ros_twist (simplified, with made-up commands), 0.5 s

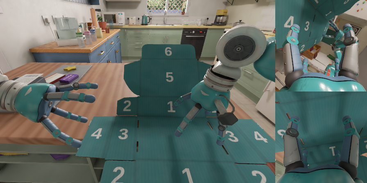R 428 -162 891, 8 12 -99, 80 58 14, 126, tips 0 -73 123, 73 0 123, 0 73 123, -73 0 123. L 398 124 954, 13 -91 -40, 89 -7 44, 126, tips 0 73 123, 72 0 123, 0 -72 123, -72 0 123. Base. Head 0 31. Camera 166 0 1151, 85 0 -52, 0 -100 0

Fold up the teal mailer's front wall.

right_twist: {linear: {x: 0.004, y: -0.025, z: -0.083}, angular: {x: -0.20, y: 0.12, z: 0.23}}
right_gripper: {position: 0.126}
right_thumb: {thumb_x: 0.000, thumb_y: 0.000, thumb_z: 0.000}
right_index: {index_x: 0.000, index_y: 0.000, index_z: 0.000}
right_middle: {middle_x: 0.000, middle_y: 0.000, middle_z: 0.000}
right_ring: {ring_x: 0.000, ring_y: 0.000, ring_z: 0.000}
left_twist: {linear: {x: -0.190, y: -0.048, z: -0.036}, angular: {x: -0.10, y: 1.18, z: 0.39}}
left_gripper: {position: 0.126}
left_thumb: {thumb_x: 0.000, thumb_y: 0.000, thumb_z: 0.000}
left_index: {index_x: 0.000, index_y: 0.000, index_z: 0.000}
left_middle: {middle_x: 0.000, middle_y: 0.000, middle_z: 0.000}
left_ring: {ring_x: 0.000, ring_y: 0.000, ring_z: 0.000}
cmd_vel: {linear: {x: 0.000, y: 0.000}, angular: {z: 0.000}}
head: {pan: 0.00, tilt: 0.00}
